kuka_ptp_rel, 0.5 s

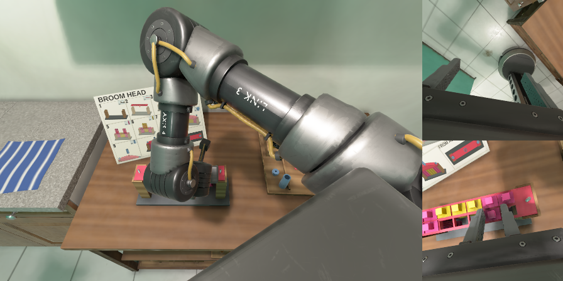R joints 101 -13 -143 129 -74 -31 83, 436 -181 184, 50 -29 -82, -51 -86 0, 29. L joints -23 128 23 114 -69 29 135, 420 474 427, 0 0 -100, 0 -100 0, 110. Torso joints 866. Base. Head -30 50. Camera 117 -38 757, 56 -32 -77, -50 -87 0

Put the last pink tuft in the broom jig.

R: PTP_REL {A1 -0.21, A2 18.55, A3 -3.69, A4 8.80, A5 -2.18, A6 -12.42, A7 -7.62}
R: GRIP(31.0)
L: PTP_REL {A1 -0.11, A2 -0.10, A3 -0.04, A4 0.07, A5 0.09, A6 -0.18, A7 0.04}
SET_torso({t1 1.3})
